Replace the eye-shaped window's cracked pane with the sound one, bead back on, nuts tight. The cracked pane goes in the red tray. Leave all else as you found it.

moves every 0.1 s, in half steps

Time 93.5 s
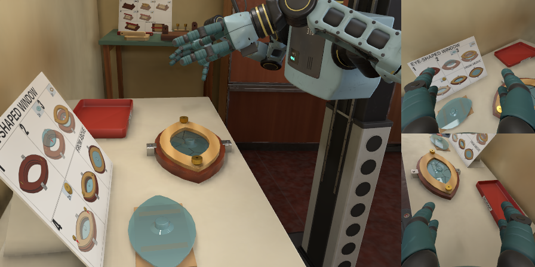C524 R488573576456558431410468531112t519434631i519566631m481566631r481434631e577575638 L492532437412544516527521594111t519566631i519434631m481434631r481566631e605536398

R502500500 L502498500
B503504502
B511513508
L501502496 B521525515
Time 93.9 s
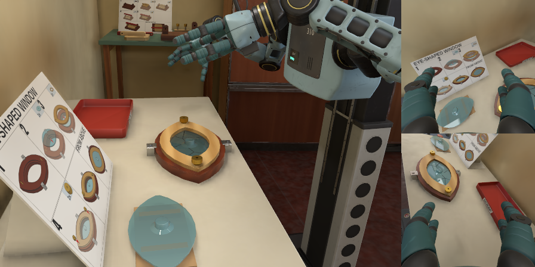C524 R486573571457557430410468530112t519434631i519566631m481566631r481434631e575575635 L492531433411544514526522594111t519566631i519434631m481434631r481566631e604536396

B529535521
B533540523
B532539523
B527533519
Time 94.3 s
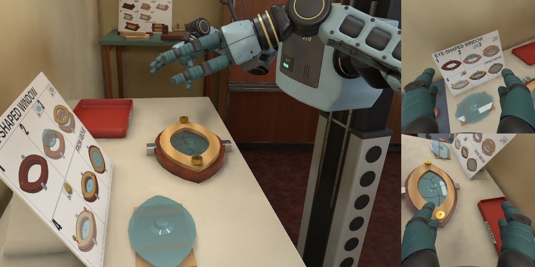C524 R473573542462558428408468523112t519434631i519566631m481566631r481434631e559575615 L488533404411545509519520596111t519566631i519434631m481434631r481566631e604536378

B518522513
hold
hold
hold
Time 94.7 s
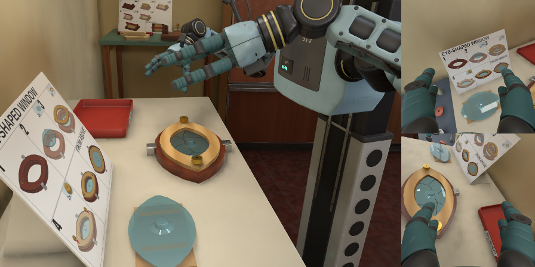C524 R472573537462558427408468522112t519434631i519566631m481566631r481434631e554575607 L489532400411544507518521596111t519566631i519434631m481434631r481566631e605535371

hold
hold
hold
hold
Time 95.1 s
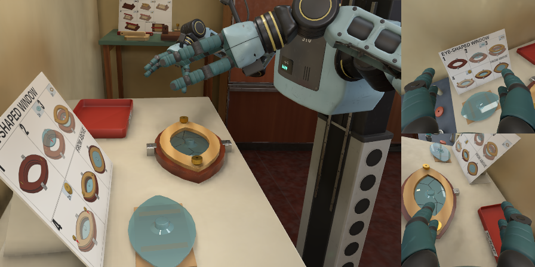C524 R471573536463558428408468522112t519434631i519566631m481566631r481434631e554575607 L488532399411544507518521596111t519566631i519434631m481434631r481566631e604536371

hold
R503498503
hold
hold
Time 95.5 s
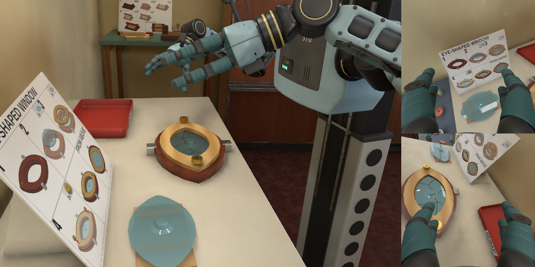C524 R472573537463558428408468522112t519434631i519566631m481566631r481434631e554575607 L488532400411544507518521596111t519566631i519434631m481434631r481566631e604536371

R500504487499500491500t500507500i500493500m500493500r500507500 L504514514496502494500t500493500i500507500m500507500r500493500
R497508472496500480500t500512500i500488500m500488500r500512500 L507532530492504487500t500488500i500512500m500512500r500488500
R494516449493502464500t500512500 L508558553485508474500t500488500i500512500m500512500r500488500
R491522432493504451500t500511499i500489499m500489499r500511499 L507578568482510465500t500489500i500511500m500511500r500489500
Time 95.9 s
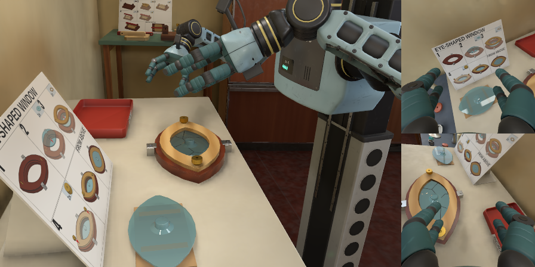C524 R471575531470561426404482523093t519446631i519555631m481555631r481445631e548572609 L489539405415553507523524594093t519554631i519445631m481445631r481555631e600540371

R492526422498506442500t500511500i500489500m500489500r500511500 L507586576479512461500t500489500i500511500m500511500r500489500
R498526417503506440500t500511500i500489500m500489500r500511500 L508588578479512461500t500489500i500511500m500511500r500489500
R506526430512510443500t500512500i500488500m500488500r500512500e393390505 L509582575481514462500t500489500i500511500m500511500r500489500
R512526451521514450500t500512500i500489500m500489500r500511500e410450479 L511578569484514465500t500489500i500511500m500511500r500489500
